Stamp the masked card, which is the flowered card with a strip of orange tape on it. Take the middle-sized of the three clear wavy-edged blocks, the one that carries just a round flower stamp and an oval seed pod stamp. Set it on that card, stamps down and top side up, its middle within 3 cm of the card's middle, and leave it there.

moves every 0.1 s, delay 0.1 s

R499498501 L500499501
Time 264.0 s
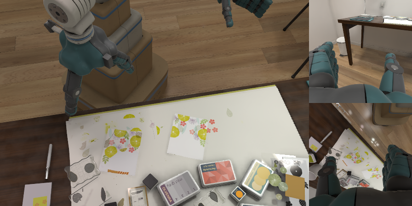C559 R460661364500600501556499583156t500404681i543593684m514593684r486593684l457593684e407540397 L594724496551522417415497447156t500597680i543407683m514407683r486407683l457407683e491686590

R499498502
R501499502501502498500
R506501503502506494500 L499498501
R510502503503511490500
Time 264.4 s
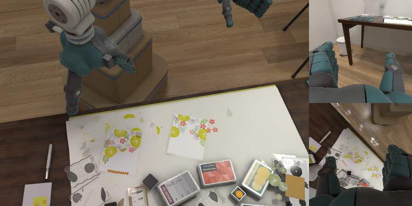C559 R462662364506600503561494579156t500404681i543593684m514593684r486593684l457593684e406541397 L594724496551522417415497447156t500597680i543407683m514407683r486407683l457407683e491686590

R515503503505515486500
R519502501507518483500
R522500499508522481500
R524498496510527478500
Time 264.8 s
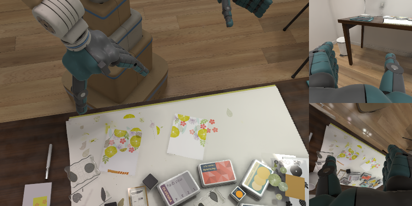C559 R472664364532595508577469556156t500404681i543593684m514593684r486593684l457593684e397547392 L594724496551522417415497447156t500597680i543407683m514407683r486407683l457407683e491686590

R525496491512530477500
R522493485514533476500
R518491479515535476500
R512491475517537475500
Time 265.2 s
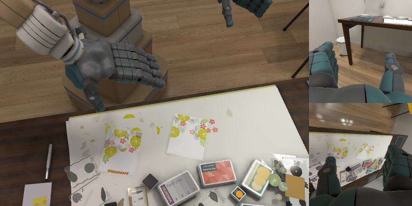C559 R483661356564577502576436505156t500404681i543593684m514593684r486593684l457593684e383559387 L594724496551522417415497447156t500597680i543407683m514407683r486407683l457407683e491686590

R505492471518538476500
R498495468520539478500
R491499467521538480500
R485504468521536481500
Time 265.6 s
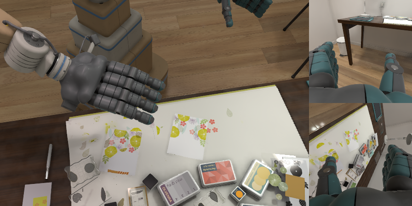C559 R483661341580557481540425448156t500404681i543593684m514593684r486593684l457593684e368577385 L594724496551522417415497447156t500597680i543407683m514407683r486407683l457407683e491686590

R480509471520534483500
R477513475520532485500
R476515480519528488500
R477516486516524490500
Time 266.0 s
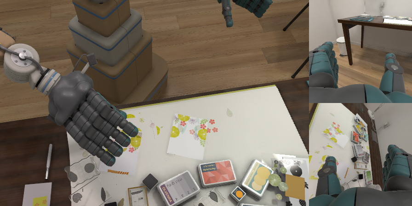C559 R474668329578549461496442419156t500404681i543593684m514593684r486593684l457593684e358594388 L593724496551522417415497447156t500597680i543407683m514407683r486407683l457407683e491686590

R479516491514520492500
R483513495511516494500
R487509497508511496500
R492504500505506498500
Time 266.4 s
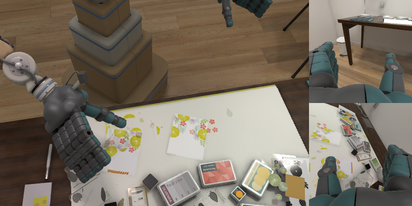C559 R469674326573550453475455414156t500404681i543593684m514593684r486593684l457593684e354604390 L594724496551522417415497447156t500597680i543407683m514407683r486407683l457407683e491686590

R495499501
hold
hold
R498497503
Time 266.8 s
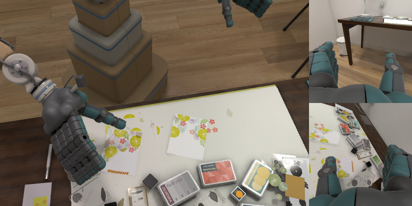C559 R468675326572550452473457414156t500404681i543593684m514593684r486593684l457593684e354604390 L594724496551522417415497447156t500597680i543407683m514407683r486407683l457407683e491686590

Rt500502500i500498500m500498500r500498500l500498500
R495499501501503499500t500507500i500492500m500492500r500492500l500492500
R493501499502507498500t500511500i500488500m500488500r500488500l500488500
R490504497504510497500t500511500i500489500m500489500r500489500l500489500
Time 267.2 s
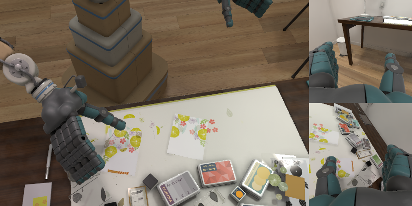C559 R467676325570550450468459415151t500409681i543586684m514586684r486586684l457586684e353605391 L594724496551522417415497447156t500597680i543407683m514407683r486407683l457407683e491686590

R488506496505512496500t500510499i500489499m500489499r500489499l500489499
R486508496505514495500t500510499i500489500m500489500r500489500l500489500
R486508496505514495500t500510499i500489500m500489500r500489500l500489500
R486508496505514495500t500510499i500488500m500488500r500488500l500488500
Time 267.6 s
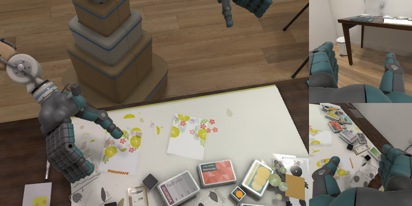C559 R461681322562550440447469421123t500422681i543571684m514571684r486571684l457571684e351613393 L593724496551522417415497447156t500597680i543407683m514407683r486407683l457407683e491686590

R485509497505514496500t500511500i500496500m500496500r500496500l500496500
R484511498504513497500t500504500i500496500m500496500r500496500l500496500
R484513499503511499500t500505500i500497500m500497500r500497500l500497500
R484515500502510500500t500500499i500501500m500501500r500501500l500501500
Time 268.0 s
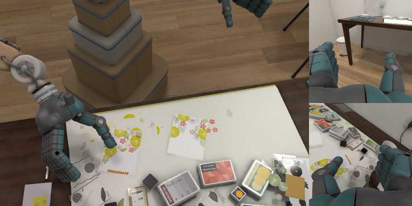C559 R454687320552552432433476430111t500429681i543566684m514566684r486566684l457566684e350621396 L594724496551522417415497447156t500597680i543407683m514407683r486407683l457407683e491686590

R484515500501509501500t500507500i500498500m500498500r500498500l500498500
R486513500501508501500t500501500
R488511501501507501500t500505501
R491508501501505501500t500515500i500493500m500493500r500493500l500493500
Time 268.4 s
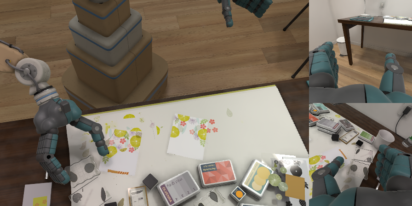C559 R449693320543554428426476438107t500432681i543565684m514565684r486565684l457565684e349630400 L594724496551522417415497447156t500597680i543407683m514407683r486407683l457407683e491686590

R493505501501504500500t500502500i500499500m500499500r500499500l500499500
Rt500499500
R499499502500501500500
hold
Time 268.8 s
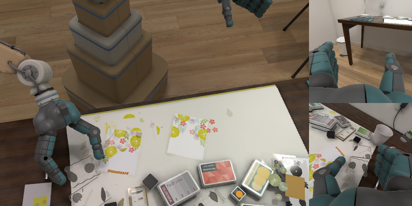C559 R448695320541555427424477439103t500435681i543564684m514564684r486564684l457564684e349633401 L594724496551522417415497447156t500597680i543407683m514407683r486407683l457407683e491686590

hold
R499497501
hold
R500498501t500504500i500496500m500496500r500496500l500496500
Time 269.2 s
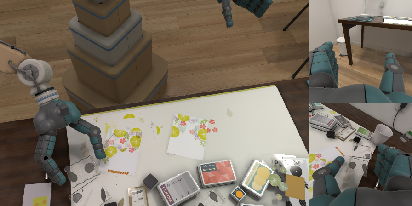C559 R448695320541555427424477439104t500434681i543564684m514564684r486564684l457564684e349633401 L594724496551522417415497447156t500597680i543407683m514407683r486407683l457407683e491686590

R501500501
R502501500499500501500i500496500m500496500r500496500l500496500
R502502500499499502500t500504500i500495500m500495500r500495500l500495500
R502501500t500504500
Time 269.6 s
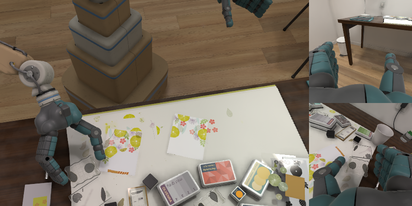C559 R449696319541555427425475439096t500437681i543559684m514559684r486559684l457559684e350636402 L594724496551522417415497447156t500597680i543407683m514407683r486407683l457407683e491686590

R502501500499499501500i500495500m500495500r500495500l500495500
R502502500499499502500t500504500
R501503501499499501500t500502500i500499500m500499500r500499500l500499500
R500503501499499501500t500511500i500496500m500496500r500496500l500496500
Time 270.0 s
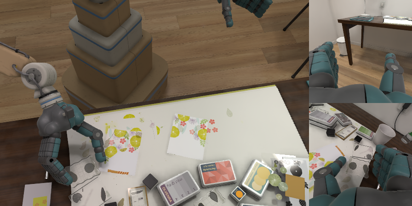C559 R449698319541555427426473438090t500440681i543556684m514556684r486556684l457556684e351640403 L594724496551522417415497447156t500597680i543407683m514407683r486407683l457407683e491686590

R499503501t500500499i500500499m500500499r500500499l500500499
R500503501500500500500t500509500i500496500m500496500r500496500l500496500
R500503502t500498500i500501500m500501500r500501500l500501500
R499503502
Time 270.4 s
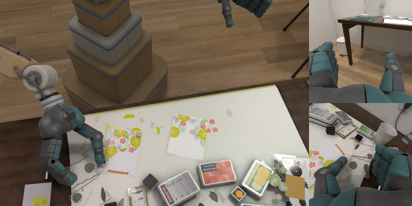C559 R449700319541555427426473438083t500445681i543554684m514554684r486554684l457554684e351642405 L594724496551522417415497447156t500597680i543407683m514407683r486407683l457407683e491686590

R499503501
R499504501
R500504501
R499498501
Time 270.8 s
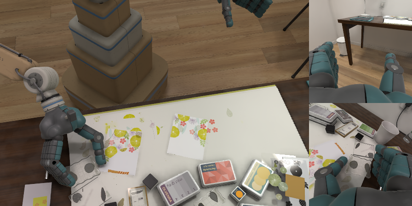C559 R450702319542554427426473438084t500445681i543555684m514555684r486555684l457555684e352645406 L593724496551522417415497447156t500597680i543407683m514407683r486407683l457407683e491686590

hold
Rt500497500
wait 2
Rt500498499
Rt500501500i500498500m500498500r500498500l500498500
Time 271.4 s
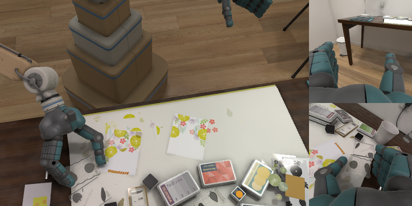C559 R449701319541555427426473438086t500443680i543555684m514555684r486555684l457555684e352644405 L594724496551522417415497447156t500597680i543407683m514407683r486407683l457407683e491686590

R499496502500499499500t500507500i500492500m500492500r500492500l500492500
R499494501501499498500t500512500i500488500m500488500r500488500l500488500
Rt500512500i500488500m500488500r500488500l500488500
R500497501500499500500t500498500i500488500m500488500r500488500l500494500
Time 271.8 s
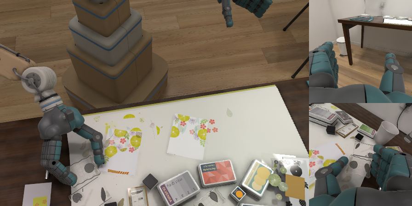C559 R449700319543555428426475437071t500449681i543546684m514546684r486546684l457546684e351642405 L593724496551522417415497447156t500597680i543407683m514407683r486407683l457407683e491686590

R500498502499498501500t500496500i500488500m500488500r500488500l500503500
R500498501499499502500t500510498i500497499m500497499r500497499l500497499
R498499500499499502500t500525496i500494498m500494498r500494498l500494498
R497500500499499502500t500536492i500491497m500491497r500491497l500491497
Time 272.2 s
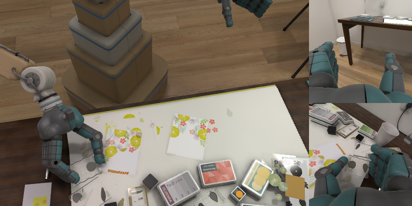C559 R449700319544555428428473436061t500454680i543541683m514541683r486541683l457541683e351641404 L594724496551522417415497447156t500597680i543407683m514407683r486407683l457407683e491686590

R496500500498499502500
R496500500498499503500t500530492i500487498m500487498r500487498l500487498
hold
hold
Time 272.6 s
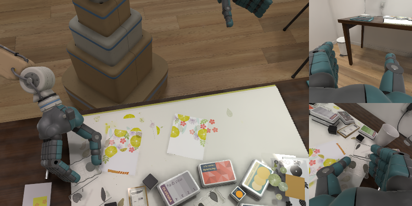C559 R449700319544554428430471435060t500455679i543540683m514540683r486540683l457540683e351640404 L594724496551522417415497447156t500597680i543407683m514407683r486407683l457407683e491686590

R495500499500500501500
R495499499500500500500
R497494500500500500500
R501488502
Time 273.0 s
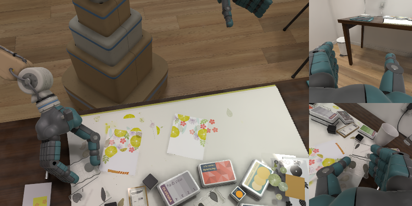C559 R448700318544555429429472435060t500455679i543540683m514540683r486540683l457541683e350638403 L593724496551522417415497447156t500597680i543407683m514407683r486407683l457407683e491686590

R510480507500498500500
R517476511500497500500
R527478515500496500500
R535484519501494499500
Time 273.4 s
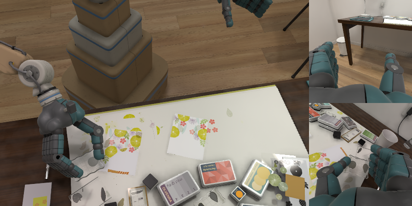C559 R457691323548555431433473431060t500455679i543540683m514540683r486540683l457541683e351634400 L594724496551522417415497447156t500597680i543407683m514407683r486407683l457407683e491686590

R539492522501494499500
R538499522501494499500
R532507518501494499500
R523512514501495499500
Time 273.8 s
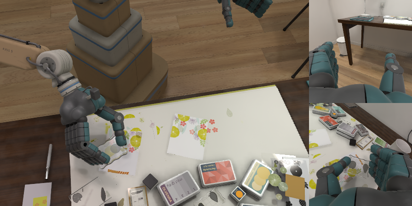C559 R471692331553555436438474426060t500455679i543540683m514540683r486540683l457540683e359649403 L594724496551522417415497447156t500597680i543407683m514407683r486407683l457407683e491686590

R513513509
R506511505
R501507502
hold
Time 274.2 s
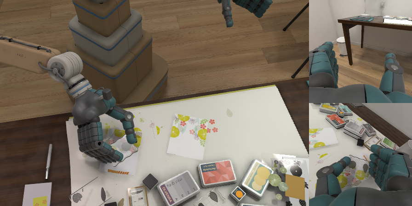C559 R475697333555555437439475425060t500455679i543540683m514540683r486540683l457540683e363658407 L594724496551522417415497447156t500597680i543407683m514407683r486407683l457407683e491686590

hold
hold
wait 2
R500496502
R499495502
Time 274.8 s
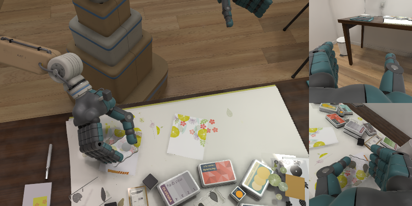C559 R475697333555555438439475424060t500455679i543540683m514540683r486540683l457540683e363658407 L594724496551522417415497447156t500597680i543407683m514407683r486407683l457407683e491686590

R499496502
hold
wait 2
R500498501
R499499500
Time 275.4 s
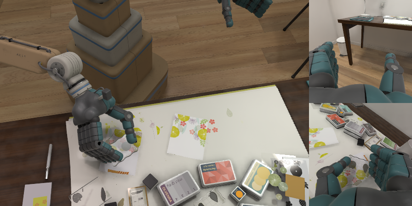C559 R475697333555555438439475424060t500455679i543540683m514540683r486540683l457540683e362657407 L594724496551522417415497447156t500597680i543407683m514407683r486407683l457407683e491686590

R499501499
R499501500
R499501501
R499502501
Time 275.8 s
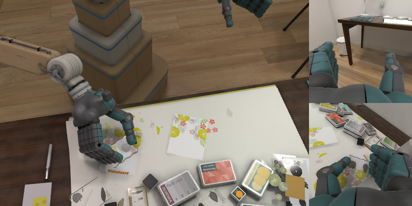C559 R475698333555555438439475424060t500455679i543540683m514540683r486540683l457540683e363658408 L594724496551522417415497447156t500597680i543407683m514407683r486407683l457407683e491686590

R499504501
R500504501
R500504501
R500503501
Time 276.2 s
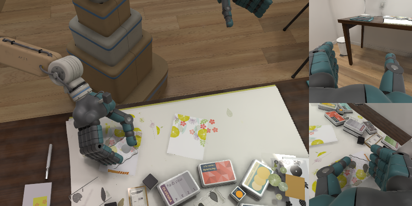C559 R475700333555555438439475424060t500455679i543541683m514540683r486540683l457541683e363660409 L593724496551522417415497447156t500597680i543407683m514407683r486407683l457407683e491686590

R499498501
hold
hold
hold
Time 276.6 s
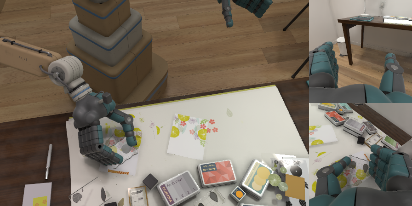C559 R475700332555555438439476424060t500455679i543540683m514540683r486540683l457541683e363660409 L594724496551522417415497447156t500597680i543407683m514407683r486407683l457407683e491686590

hold
hold
R499497501t500517497i500493499m500493499r500493499l500493499
R499497501500501499500t500502500i500499500m500499500r500499500l500499500
R500496501t500499500i500501500m500501500r500501500l500501500
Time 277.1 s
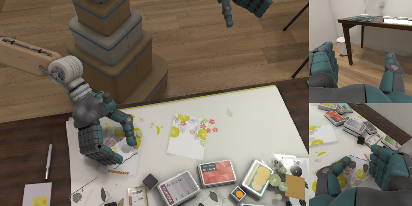C559 R475700332555555437438476425061t500454680i543541683m514541683r486541683l457541683e363660409 L594724496551522417415497447156t500597680i543407683m514407683r486407683l457407683e491686590

R500494502501501499500t500498500i500502500m500502500r500502500l500502500
R500489502501501499500t500498500i500503500m500503500r500503500l500503500
R499484502t500497500i500503500m500503500r500503500l500503500
R497477504t500492500i500509500m500509500r500509500l500509500
